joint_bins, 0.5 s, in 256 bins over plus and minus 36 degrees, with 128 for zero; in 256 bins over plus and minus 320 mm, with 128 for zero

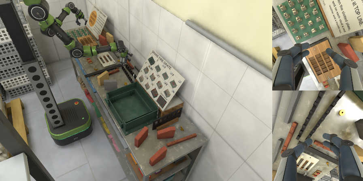R joints 14 21 73 34 -70 122, 638 -302 141, 0 1 -100, -78 -62 -1, 28, tips 0 -23 146, 12 22 147, -12 22 147. L joints 31 0 116 27 -82 117, 483 430 237, 14 25 -96, 87 -49 0, 44, tips 0 31 146, 12 -30 146, -12 -30 146. Torso joints 839. Base. Camera 33 -1630 1247, 34 62 -71, 88 -47 1

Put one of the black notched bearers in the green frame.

124 126 112 64 190 243 56 128 128 128 128 128 128 128 128 128 128 128 128 128 128 128 89 128 128 128 128 128 128 128 128 128 128 128 128 128
